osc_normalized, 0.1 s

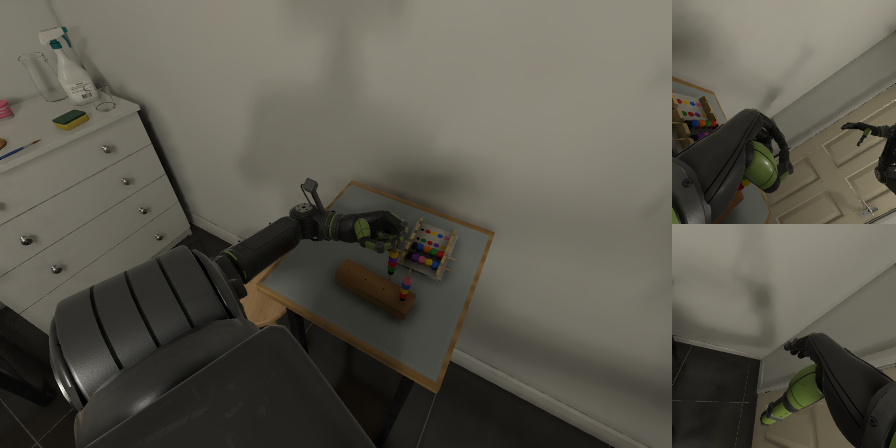R 464 -266 395, 0 0 -100, 100 0 0, 96, tips 15 -12 123, 21 106 124, 4 106 125, -13 107 122, -28 104 102. L 407 295 176, -14 -98 12, -99 14 -7, 0, tips 18 -38 106, 20 -51 107, 7 -45 62, -10 -43 56, -22 -41 51. Base. Head 51 46. Camera 72 63 636, 44 55 -72, 78 -62 0

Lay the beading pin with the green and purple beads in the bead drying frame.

[0.000, 0.000, 0.000, 0.000, 0.000, 0.000, -1.00, 0.000, 0.000, 0.000, 0.000, 0.000, 0.000, 0.000, 0.000, 0.000, 0.000, 0.000, 0.000, 0.000, 0.000, 0.000, 0.067, 0.003, -0.016, 0.092, 0.017, 0.025, 1.00, 0.000, 0.000, 0.000, 0.000, 0.000, 0.000, 0.000, 0.000, 0.000, 0.000, 0.000, 0.000, 0.000, 0.000, 0.000, 0.000, 0.000, 0.000, 0.000, 0.000]
